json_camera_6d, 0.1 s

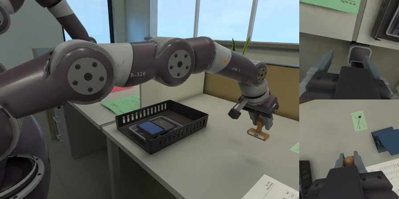R 379 78 635, 48 68 55, 54 26 -80, 30. L -256 -15 852, 0 94 34, 63 27 -73, 94. Camera 1178, 0 -94 -35
{"right": {"position": [0.379, 0.078, 0.635], "rotation": [0.689, -0.683, 0.243, 0.541, 0.262, -0.799], "gripper": 0.030}, "left": {"position": [-0.256, -0.015, 0.852], "rotation": [0.778, -0.219, 0.589, 0.628, 0.266, -0.732], "gripper": 0.094}}

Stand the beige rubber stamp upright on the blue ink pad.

{"right": {"position": [0.371, 0.075, 0.638], "rotation": [0.688, -0.684, 0.242, 0.542, 0.262, -0.799], "gripper": 0.000}, "left": {"position": [-0.256, -0.015, 0.852], "rotation": [0.778, -0.219, 0.589, 0.628, 0.265, -0.732], "gripper": 0.094}}
